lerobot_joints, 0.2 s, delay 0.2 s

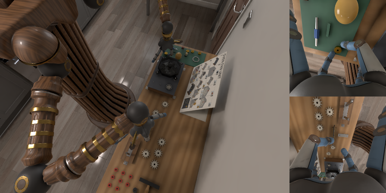R joints 80 85 -84 131 90 -97 -81, 494 -380 1136, 0 0 -100, -67 75 0, 40, tips 0 -30 179, 144 0 159, 0 30 179, -146 0 157. L joints 62 94 -124 122 -113 62 27, 538 350 905, 7 9 -99, 77 -64 0, 34, tips 0 27 179, 144 0 160, 0 -27 179, -144 0 160. Torso joints 422. Base. Camera 564 -538 1938, -10 39 -91, 98 22 -2
{"right_j1.pos": 79.8, "right_j2.pos": 85.3, "right_j3.pos": -84.4, "right_j4.pos": 131.1, "right_j5.pos": 90.1, "right_j6.pos": -97.1, "right_j7.pos": -80.7, "right_grip.pos": 21, "right_thumb_x.pos": 0.0, "right_thumb_y.pos": -29.9, "right_thumb_z.pos": 178.8, "right_index_x.pos": 144.2, "right_index_y.pos": 0.0, "right_index_z.pos": 159.3, "right_middle_x.pos": 0.3, "right_middle_y.pos": 30.0, "right_middle_z.pos": 179.0, "right_ring_x.pos": -146.4, "right_ring_y.pos": 0.0, "right_ring_z.pos": 157.0, "left_j1.pos": 61.8, "left_j2.pos": 94.2, "left_j3.pos": -124.2, "left_j4.pos": 122.1, "left_j5.pos": -112.9, "left_j6.pos": 61.7, "left_j7.pos": 26.8, "left_grip.pos": 18, "left_thumb_x.pos": 0.0, "left_thumb_y.pos": 27.2, "left_thumb_z.pos": 179.3, "left_index_x.pos": 143.9, "left_index_y.pos": 0.0, "left_index_z.pos": 159.6, "left_middle_x.pos": 0.0, "left_middle_y.pos": -26.9, "left_middle_z.pos": 179.2, "left_ring_x.pos": -143.8, "left_ring_y.pos": 0.1, "left_ring_z.pos": 159.7, "t1.pos": 422.4, "forward.pos": 0.0, "left.pos": 0.0, "turn_left.pos": 0.0}

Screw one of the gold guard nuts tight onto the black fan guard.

{"right_j1.pos": 79.8, "right_j2.pos": 85.3, "right_j3.pos": -84.4, "right_j4.pos": 131.1, "right_j5.pos": 90.1, "right_j6.pos": -97.1, "right_j7.pos": -80.7, "right_grip.pos": 21, "right_thumb_x.pos": 0.0, "right_thumb_y.pos": -30.0, "right_thumb_z.pos": 178.8, "right_index_x.pos": 146.7, "right_index_y.pos": 0.0, "right_index_z.pos": 156.9, "right_middle_x.pos": 0.3, "right_middle_y.pos": 29.8, "right_middle_z.pos": 179.1, "right_ring_x.pos": -146.5, "right_ring_y.pos": 0.0, "right_ring_z.pos": 156.9, "left_j1.pos": 61.6, "left_j2.pos": 94.2, "left_j3.pos": -124.2, "left_j4.pos": 122.4, "left_j5.pos": -113.0, "left_j6.pos": 61.9, "left_j7.pos": 27.3, "left_grip.pos": 4, "left_thumb_x.pos": 0.0, "left_thumb_y.pos": 18.0, "left_thumb_z.pos": 178.3, "left_index_x.pos": 147.2, "left_index_y.pos": 0.0, "left_index_z.pos": 157.0, "left_middle_x.pos": 0.0, "left_middle_y.pos": -18.3, "left_middle_z.pos": 178.4, "left_ring_x.pos": -145.9, "left_ring_y.pos": 0.1, "left_ring_z.pos": 158.2, "t1.pos": 422.3, "forward.pos": 0.0, "left.pos": 0.0, "turn_left.pos": 0.0}
